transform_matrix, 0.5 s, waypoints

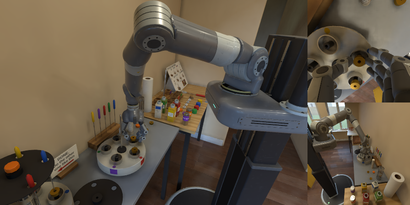R 499 -95 103, 0 1 -100, -95 -32 0, 31, tips 0 -27 176, 30 34 178, 0 27 179, -30 35 178. Base. Camera 369 643 677, 3 -90 -44, -100 -6 5
matrix: 0.323 -0.946 0.000 0.499 -0.946 -0.323 0.007 -0.095 -0.007 -0.003 -1.000 0.103; gripper: 0.031; thumb: 0.000 -0.027 0.176; index: 0.030 0.034 0.178; middle: 0.000 0.027 0.179; ring: -0.030 0.035 0.178
base: 0.000 0.000 0.000

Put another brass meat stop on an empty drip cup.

matrix: 0.327 -0.945 0.000 0.497 -0.945 -0.327 0.007 -0.101 -0.007 -0.003 -1.000 0.112; gripper: 0.042; thumb: 0.000 -0.034 0.176; index: 0.030 0.032 0.178; middle: 0.000 0.031 0.179; ring: -0.030 0.031 0.178
